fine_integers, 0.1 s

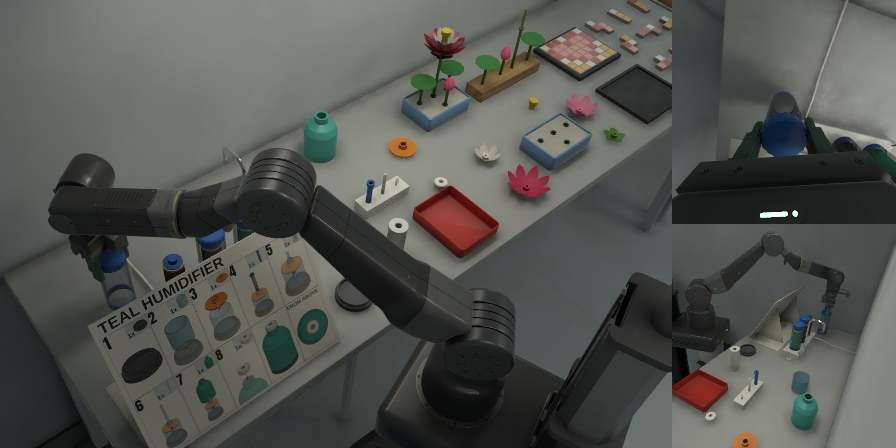R 732 175 146, 0 -1 -100, 1 -100 1, 57. Base. Camera -10 719 1251, 30 -59 -75, -86 -51 6
73230,17515,14582,31364,93,0,5748,0,0,0

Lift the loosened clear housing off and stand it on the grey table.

73227,17424,12579,31371,95,19,4750,1,0,0
